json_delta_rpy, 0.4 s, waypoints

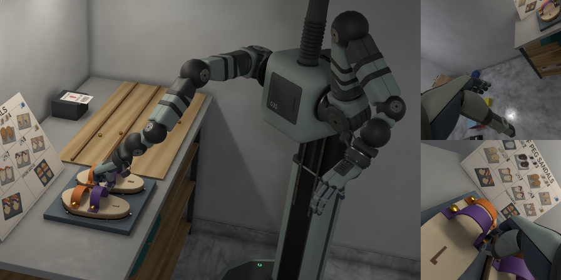R 653 -183 63, 0 -1 -100, 70 -71 1, 3, tips 13 28 105, 13 49 106, 6 38 53, -9 36 47. L 327 417 296, -1 -1 -100, -100 -1 1, 81, tips 13 10 103, 18 -89 104, 3 -90 105, -11 -90 102. Base. Camera 1247 1149 1051, -52 -71 -48, -83 55 9

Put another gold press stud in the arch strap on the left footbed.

{"right": {"position": {"x": -0.4, "y": -0.6, "z": 0.4}, "rotation": {"roll": 0.0, "pitch": 0.0, "yaw": -0.1}, "grip": 0.05, "thumb": {"thumb_x": 0.0, "thumb_y": -0.5, "thumb_z": -0.8}, "index": {"index_x": 0.2, "index_y": 1.0, "index_z": 0.1}, "middle": {"middle_x": 0.0, "middle_y": 0.0, "middle_z": -0.1}, "ring": {"ring_x": 0.0, "ring_y": 0.0, "ring_z": -0.1}}, "left": {"position": {"x": 0.1, "y": -0.2, "z": 0.0}}, "base": {"forward": 0.1, "left": 0.1, "turn_left": 0.0}}
